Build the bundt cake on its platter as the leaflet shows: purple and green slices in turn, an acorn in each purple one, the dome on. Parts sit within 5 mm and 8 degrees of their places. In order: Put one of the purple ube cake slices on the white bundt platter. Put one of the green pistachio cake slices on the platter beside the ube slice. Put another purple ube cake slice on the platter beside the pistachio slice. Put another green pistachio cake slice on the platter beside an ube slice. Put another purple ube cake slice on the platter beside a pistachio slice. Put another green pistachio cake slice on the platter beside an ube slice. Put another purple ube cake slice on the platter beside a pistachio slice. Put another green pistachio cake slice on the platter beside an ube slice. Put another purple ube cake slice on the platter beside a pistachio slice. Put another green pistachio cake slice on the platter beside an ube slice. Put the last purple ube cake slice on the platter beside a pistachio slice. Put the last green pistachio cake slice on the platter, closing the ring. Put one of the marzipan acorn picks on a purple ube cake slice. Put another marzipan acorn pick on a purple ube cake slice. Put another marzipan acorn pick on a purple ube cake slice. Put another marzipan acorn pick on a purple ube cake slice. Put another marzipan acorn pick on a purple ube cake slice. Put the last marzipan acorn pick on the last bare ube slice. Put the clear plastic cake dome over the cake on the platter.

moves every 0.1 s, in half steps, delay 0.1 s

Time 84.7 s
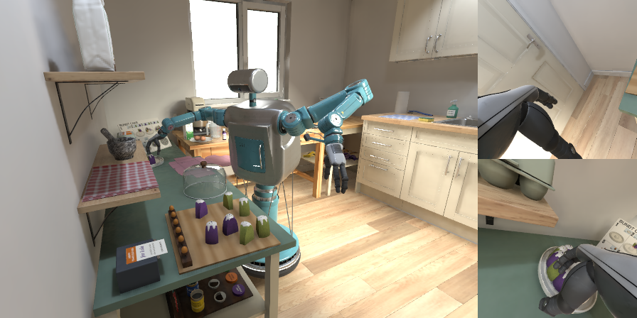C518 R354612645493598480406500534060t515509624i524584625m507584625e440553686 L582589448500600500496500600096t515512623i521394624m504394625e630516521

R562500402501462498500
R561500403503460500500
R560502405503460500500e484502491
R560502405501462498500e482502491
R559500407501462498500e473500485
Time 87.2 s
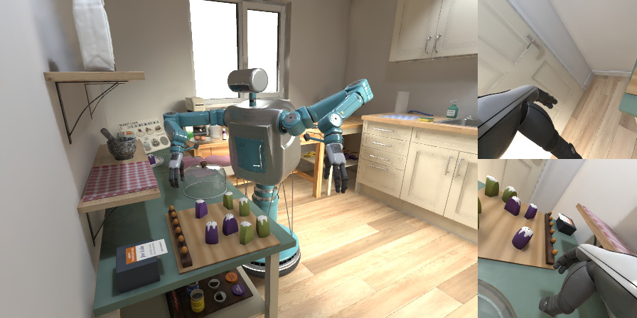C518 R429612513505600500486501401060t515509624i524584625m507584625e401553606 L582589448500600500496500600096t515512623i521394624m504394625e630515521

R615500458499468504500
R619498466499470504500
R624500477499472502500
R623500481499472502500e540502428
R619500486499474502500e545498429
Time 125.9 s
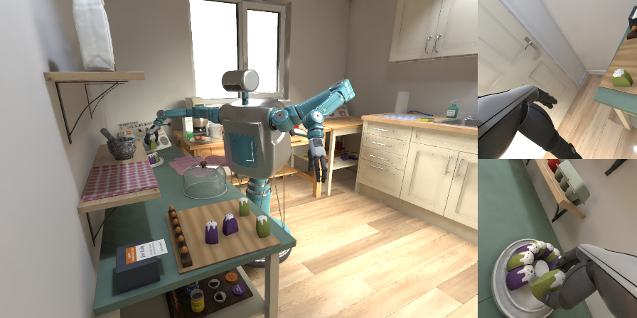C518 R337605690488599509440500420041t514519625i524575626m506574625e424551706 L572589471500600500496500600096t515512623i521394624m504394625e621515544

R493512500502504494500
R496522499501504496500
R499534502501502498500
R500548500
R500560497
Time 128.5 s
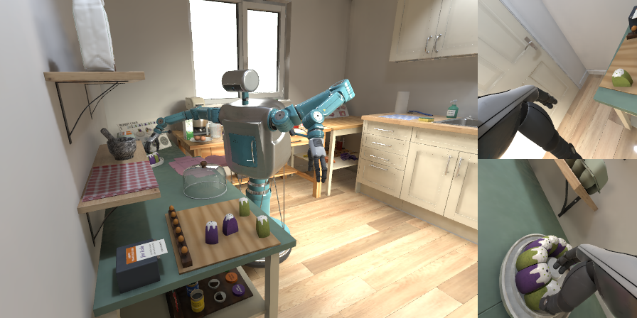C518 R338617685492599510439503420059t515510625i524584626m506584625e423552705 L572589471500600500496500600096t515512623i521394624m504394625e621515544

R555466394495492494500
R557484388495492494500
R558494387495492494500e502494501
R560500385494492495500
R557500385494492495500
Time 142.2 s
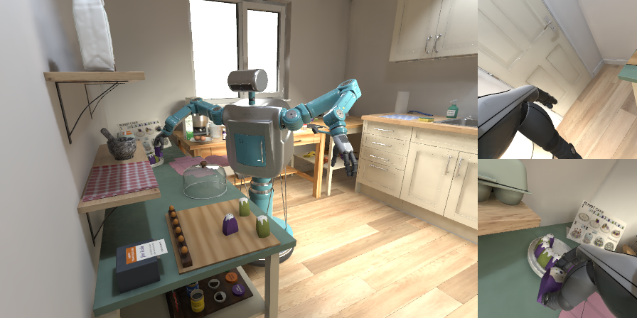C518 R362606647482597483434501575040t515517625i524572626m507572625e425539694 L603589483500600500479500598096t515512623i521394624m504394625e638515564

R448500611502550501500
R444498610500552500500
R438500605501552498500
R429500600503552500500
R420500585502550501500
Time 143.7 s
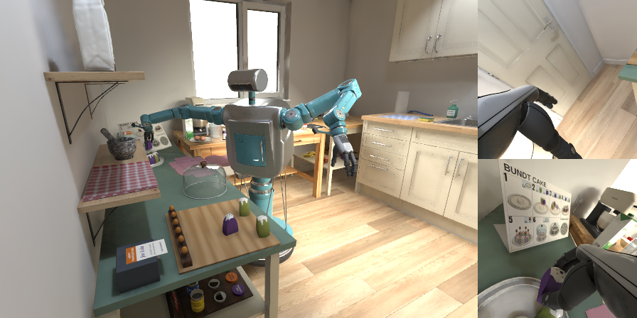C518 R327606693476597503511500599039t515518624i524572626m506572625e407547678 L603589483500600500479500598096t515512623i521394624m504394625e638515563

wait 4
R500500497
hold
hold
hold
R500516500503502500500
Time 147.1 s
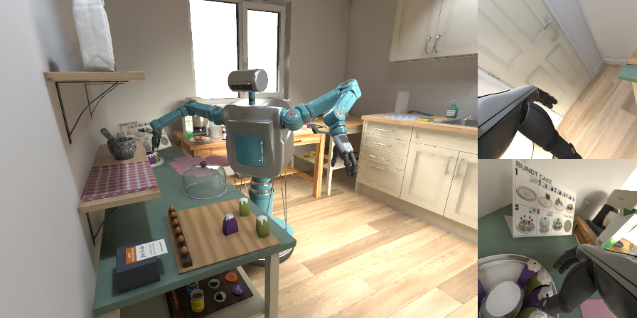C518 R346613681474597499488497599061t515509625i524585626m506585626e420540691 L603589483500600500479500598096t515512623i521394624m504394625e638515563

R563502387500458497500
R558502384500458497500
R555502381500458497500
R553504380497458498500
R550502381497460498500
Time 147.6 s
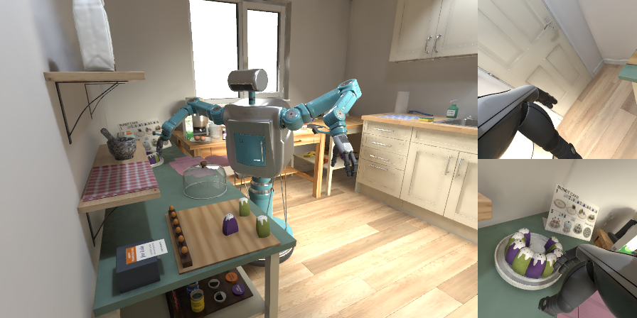C518 R360613653477597491454497589061t515509625i524585626m506585626e420539691 L603589483500600500479500598096t515512623i521394624m504394625e638515563

R547502381498462499500
R546502380501462498500
R546502380501462498500
R543500380498464499500
R541500379498464499500
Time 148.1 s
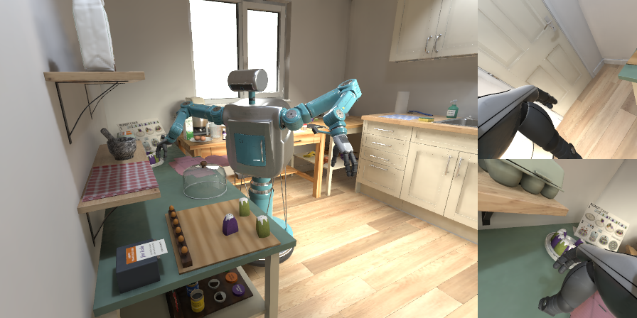C518 R374614621482597483426498567061t515509625i524585626m506585626e409545680 L603589483500600500479500598096t515512623i521394624m504394625e638515563

R540500378498464499500
R540502378500464500500
R539502380500464500500
R539500380498464499500
R540500378498464499500e477528406
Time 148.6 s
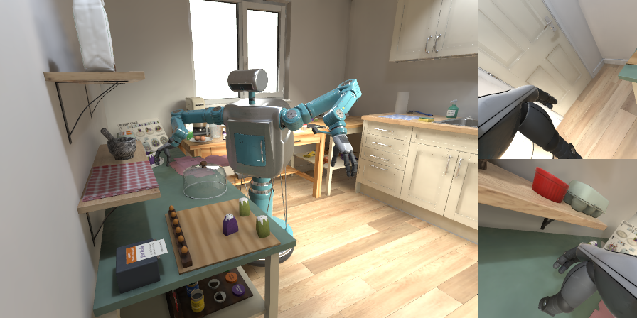C518 R386614585490597478407498536061t515509625i524585626m506585626e396558653 L603589483500600500479500598096t515512623i521394624m504394625e638515563

R541500376500462500500e483522401
R543498378500460500500e491520404
R545500381498460499500e499518410
R551500383498458499500e504516414
R555500384498458499500e510512415
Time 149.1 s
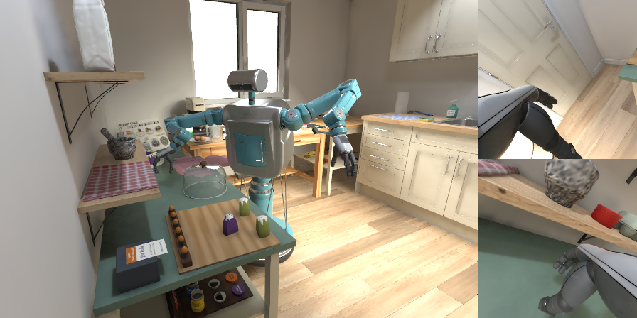C518 R398614552499597476400499500061t515509625i524585626m506585626e394564627 L603589483500600500479500598096t515512623i521394624m504394625e638515564

R560500388498456499500e515510419
R568500391498452499500e519506420
R576502397497450500500e522506427
R583500404497450500500e525506429
R589500412500448500500e527504433
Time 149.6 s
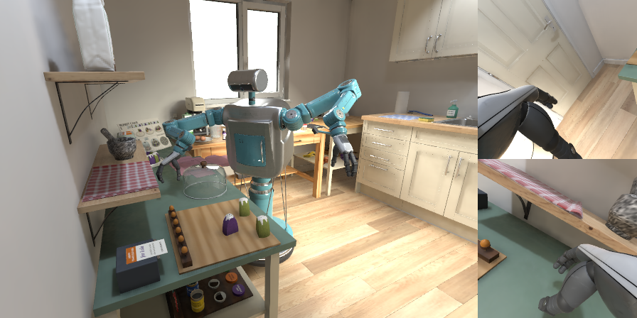C518 R415614525509597478407500462061t515509625i524585626m506585626e398565609 L603589483500600500479500598096t515512623i521394624m504394625e638515563

R597500418500446500500e530502435
R604500425498446499500e535502439
R610502434498446499500e537502443
R613502444500446497500e539502444
R617500449500446497500e543502445
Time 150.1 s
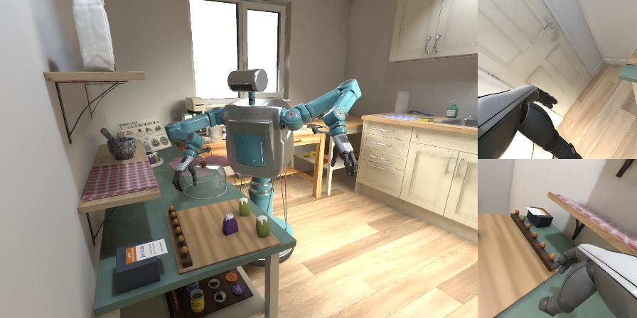C518 R445614503519597486440500420061t515509625i524585626m506585626e409566588 L603589483500600500479500598096t515512623i521394624m504394625e638515563

R620500454498446499500e547500445
R623500461498446499500e553498445
R625502465500446500500e559500447
R624500467500448500500e566500447
R618500467500450497500e571498450
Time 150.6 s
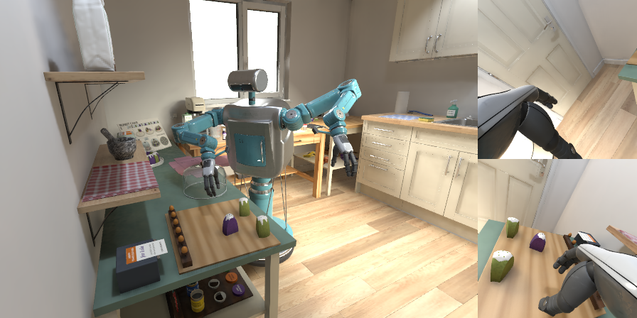C518 R475614493523597496482500402061t515509625i524585626m506585626e421565576 L603589483500600500479500598096t515512623i521394624m504394625e638515563

R610500469500454497500
R583498474498464499500
R556500481498474499500
R528500488498486499500
hold
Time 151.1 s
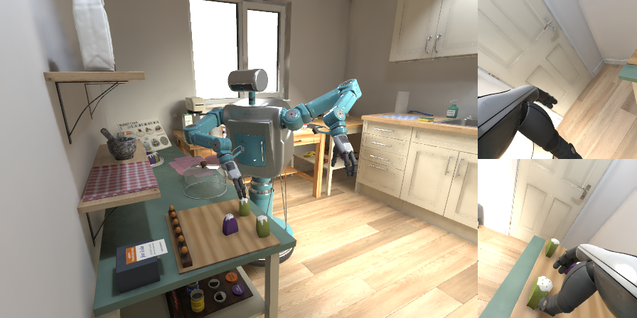C518 R500614486524597505519500402061t515509625i524585626m506585626e439565565 L603589483500600500479500598096t515512623i521394624m504394625e638515563

R500500500500500500500
hold
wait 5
R500518500
R500536500
R502554501
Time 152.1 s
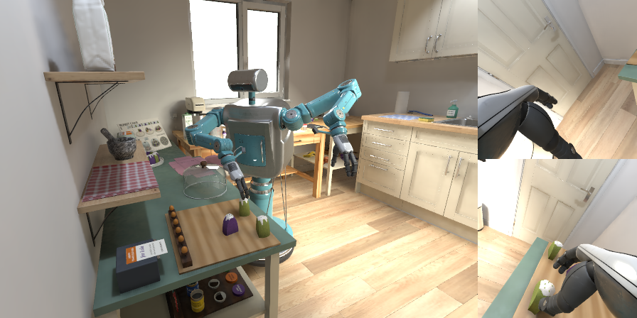C518 R501616485524597505521500402061t515509625i524585626m506585626e441568565 L603589483500600500479500598096t515512623i521394624m504394625e638515563

R500560500t500502500i500498500m500497500
R500550500t500504500i500495500m500495500
R500532500t500504500m500495500
R500516500t500504500i500495500m500495500
Rt500504500i500495500m500494500
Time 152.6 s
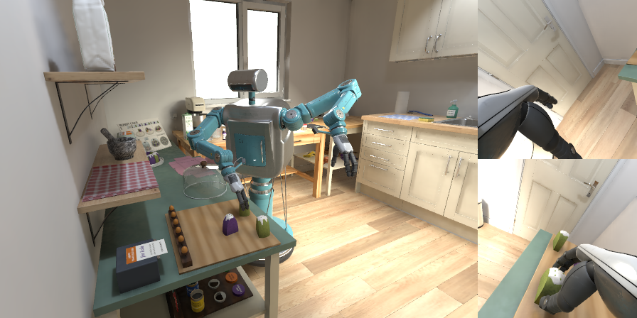C518 R501628485524597505521500402054t515512625i524581626m506581626e443573566 L603589483500600500479500598096t515512623i521394624m504394625e638515563

Rt500504500i500495500m500494500
Rt500499500i500494500m500500499
Rt500502499i499499499m500499499
Rt500507499i499498499m500497499
Rt500512499i499497499m500495499
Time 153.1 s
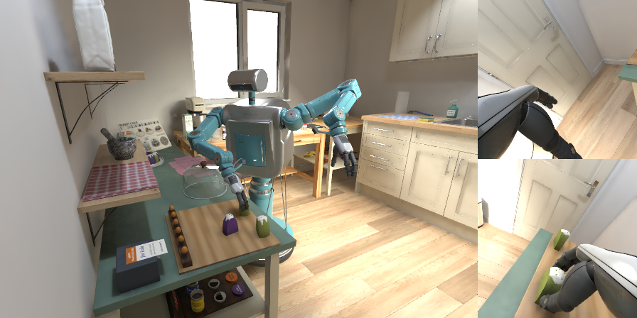C518 R501629485524597505521500402049t515513624i524576625m506577625e443574566 L603589483500600500479500598096t515512623i521394624m504394625e638515563

R500500500m500495499
Rt501511499i500495500m500494499
Ri500494500m500493499
R500496500
R500478500t500510499e492482497
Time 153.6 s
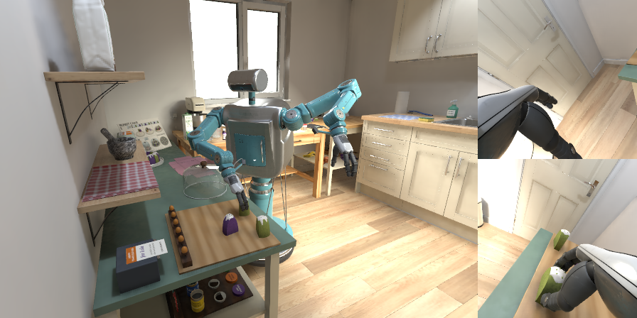C518 R501629485523597505521500402044t515516624i524575625m507575625e443574566 L603589483500600500479500598096t515512623i521394624m504394625e638515563

R496452502500502500500e482468497
R476426512500508500500e461460506
R452410522500514500500t500512499i499494499m500494499e438454517
R418422531500522500500e419460532
R391446537501528498500e409472550
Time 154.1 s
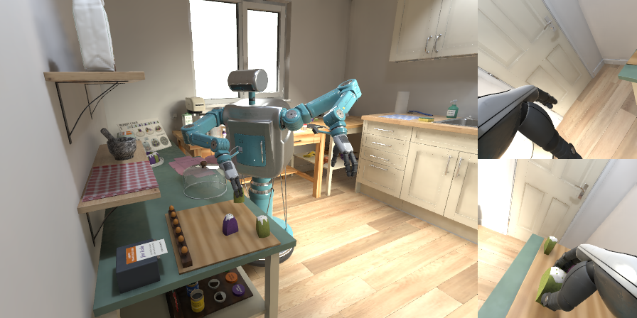C518 R494612489524597503514500401042t515517625i524573625m507574625e435565567 L603589483500600500479500598096t515512623i521394624m504394625e638515563

R373470541501532498500e409480563
R368486542503534500500
R368496545502536501500
R370500549500536500500
R374500554500536500500t501511498i500495499m499494498
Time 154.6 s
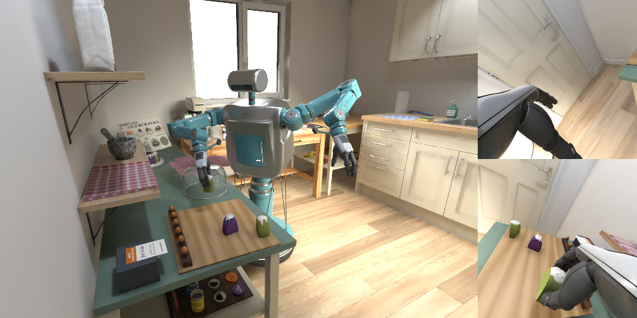C518 R460606499524597495483499402040t515518625i524573625m507573625e412561584 L603589483500600500479500598096t515512623i521394624m504394625e638515564

R378500562503536500500e446492584
R382500570503538500500e451488591
R387500576502538501500e457492595
R393502585502538501500e465494598
R401502594500538500500e473492604
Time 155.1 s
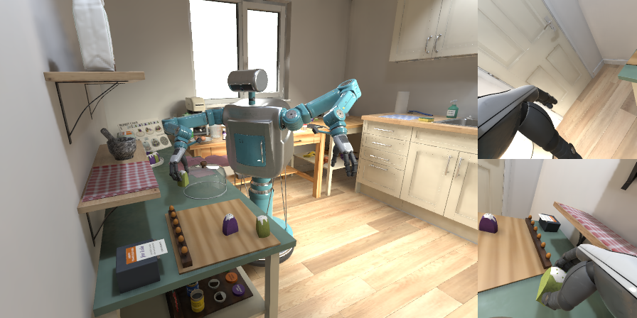C518 R425606520521597487447500415040t515518624i524572625m506573625e396560613 L603589483500600500479500598096t515512623i521394624m504394625e638515564

R408500601500538500500
R416500607502538501500
R424502613503538500500
R430500615501538498500
R435500619500538500500
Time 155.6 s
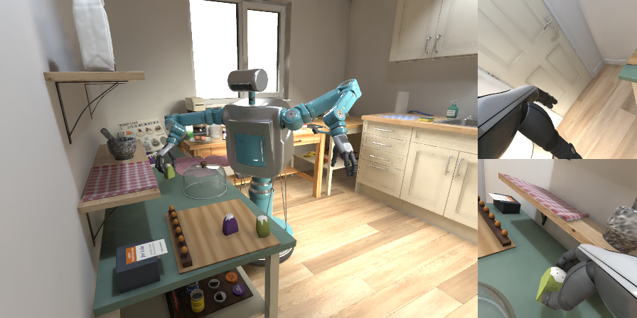C518 R405606546516597481423500437039t515518624i524572625m506573625e393558638 L603589483500600500479500598096t515512623i521394624m504394625e638515563

R440500622502538501500
R443500625503536500500
R445500626503536500500
R448502625500538500500e554470602
R448502625500538500500
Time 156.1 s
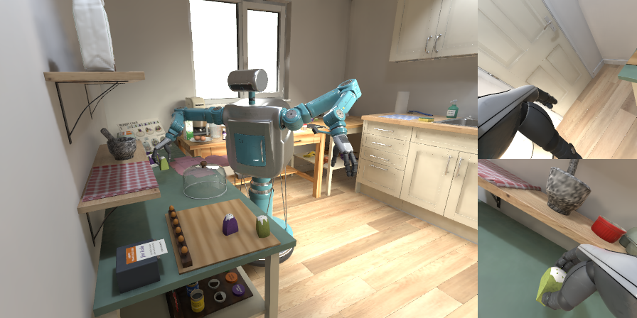C518 R389606579508597477406500467039t515518624i524572625m506573625e401550669 L603589483500600500479500598096t515512623i521394624m504394625e638515563

R448500625501538498500
R447500627503538500500
R446500624502540501500
R443500622502540501500e562484551
R440500622500542500500e554490537
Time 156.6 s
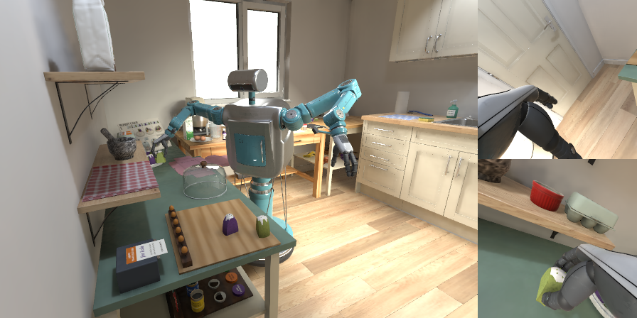C518 R374607613499597475400500503039t515518624i524572625m506573625e419542690 L603589483500600500479500598096t515512623i521394624m504394625e638515563

R439500621500542500500e548490530
R437500620502542501500e535490520
R434500618503544500500e521494513
R431500618501546498500e509498504
R429500614500546500500e498502499
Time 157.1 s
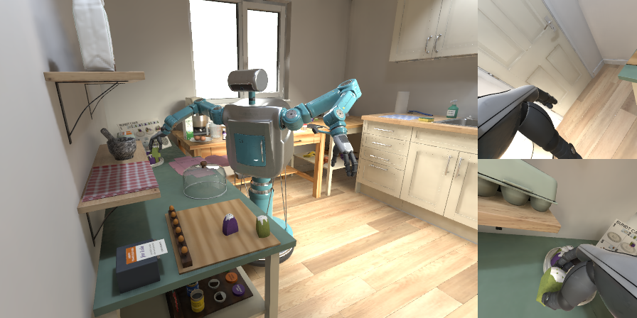C518 R354607648490597478411501545039t515518624i524572625m506573625e431540698 L603589483500600500479500598096t515512623i521394624m504394625e638515563

R426500612502546501500e488506493
R424500610502546501500
R421500608502548501500
R419498604502548501500
R417498593502546501500
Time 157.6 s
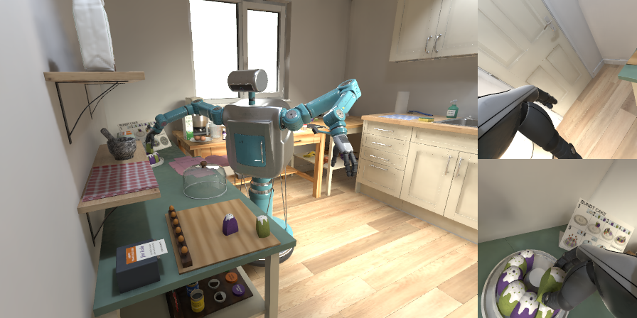C518 R335607676482597483435501576039t515518624i524572625m506573625e426541696 L603589483500600500479500598096t515512623i521394624m504394625e638515564

R418500579502540501500
R431500554503530502500
R449500529503520502500
R472500512502510501500
hold
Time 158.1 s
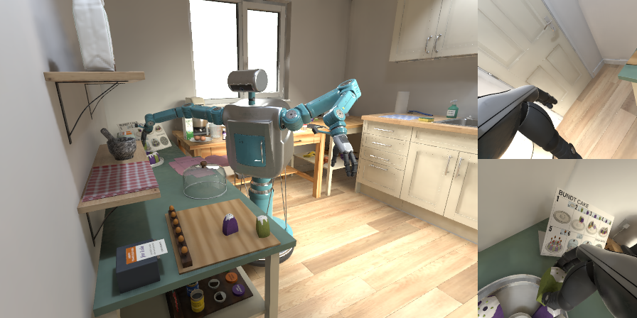C518 R318607692478597490460501592039t515518624i524572625m506573625e411546683 L603589483500600500479500598096t515512623i521394624m504394625e638515564

hold
R501500498502500501500
hold
hold
hold
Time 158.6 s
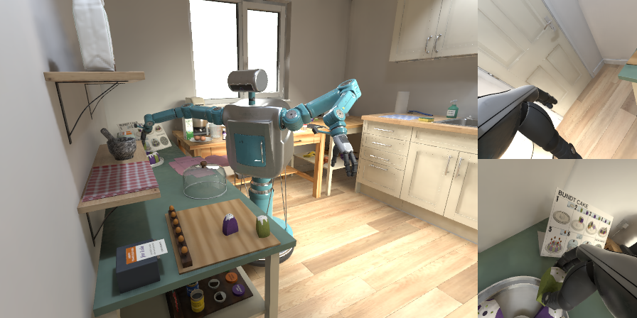C518 R318607692478597490460500592039t515518624i524572625m506573625e410547682 L603589483500600500479500598096t515512623i521394624m504394625e638515564

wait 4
R500514500502500501500
R497532500502500504500
R497548500
R500560500
R502562497
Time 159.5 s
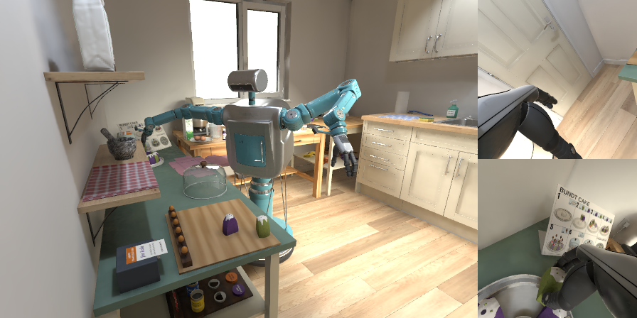C518 R317613692476597491460499592039t515518624i524572625m506573625e409548681 L603589483500600500479500598096t515512623i521394624m504394625e638515564

R504558498
R504542498
R503526500t501508499i500497500m500496499
R500514500t500503500i500499500m500498500
R500506500t500499500i500501500m500501500
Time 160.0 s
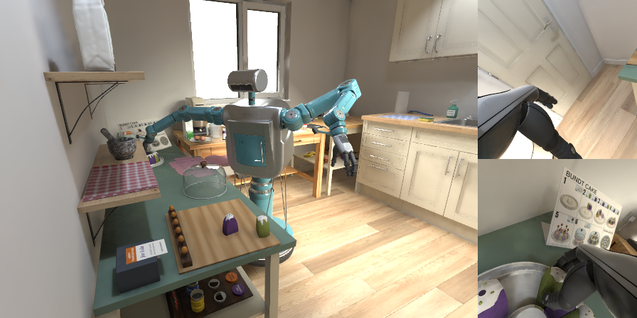C518 R318627692476597491460499592040t515518624i524573625m506573625e406551677 L603589483500600500479500598096t515512623i521394624m504394625e638515564

Rt500499500i500501500m500501500
Rt500498500i500502500m500502500
Rt500498500i500502500m500502500
Rt500495500i500506500m500506500
Rt500495500i500507500m500506500
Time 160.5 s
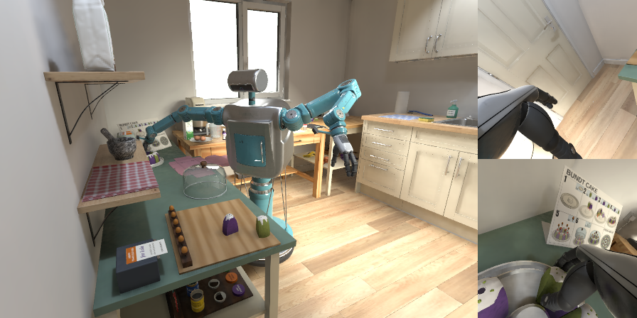C518 R318627692476597491460499592046t515515625i524576626m506576625e406551677 L603589483500600500479500598096t515512623i521394624m504394625e638515564

Rt500497500i500505500m500505500
hold
R500496500t500499500i500502500m500503500
R500476500t500498500i500503500m500503500
R504454498
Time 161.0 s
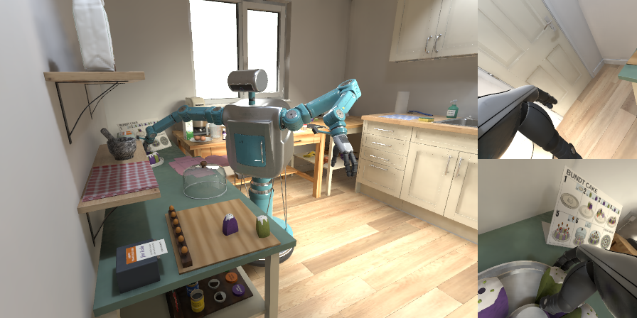C518 R318627691476597491460499592056t515511625i524582626m506582625e406551677 L603589483500600500479500598096t515512623i521394624m504394625e638515564

R527436490500494500500e542478551
R552430476501488498500e560472567
R576452454501480498500
R589482426501472496500
R589498409501470496500
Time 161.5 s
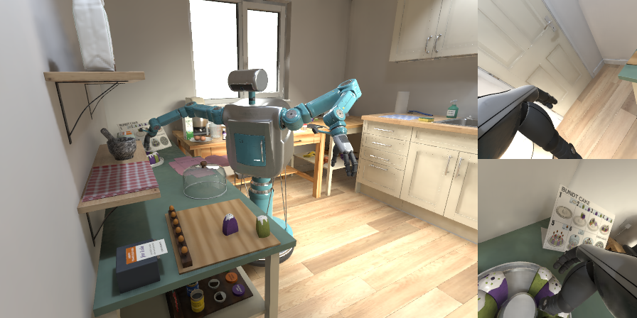C518 R328612686477597490453498588060t515509625i524584626m506584625e418544689 L603589483500600500479500598096t515512623i521394624m504394625e638515563

R585502401501470496500
R580502398502470494500e522492514
R577504395502472494500
R575504391502474494500
R573502390502476494500
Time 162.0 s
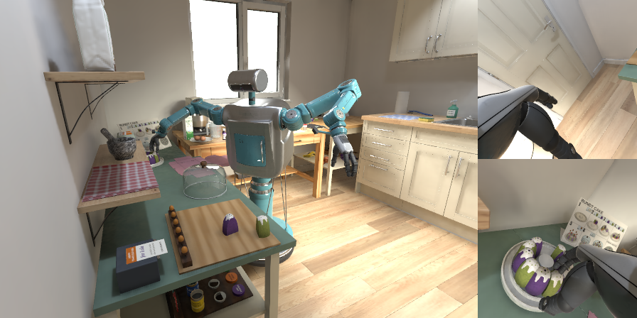C518 R350612660483598487431497572060t515509625i524584626m506584625e426540695 L603589483500600500479500598096t515512623i521394624m504394625e638515563

R569502389501478496500
R564504386501478496500
R561504383502480494500
R557502381504482495500
R552500382502484497500
